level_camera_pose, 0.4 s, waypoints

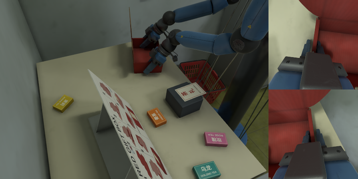R 49 712 1069, -63 78 7, -8 -15 99, 23. L 64 713 835, -60 79 -13, -4 13 99, 23. Base. Camera 1537, 0 72 70, 100 0 0
R512678517437578507492485599023 L516678459440579487496513599023 B500500500

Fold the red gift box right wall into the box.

R512679517435576507494485599041 L516679458437576485493514599039
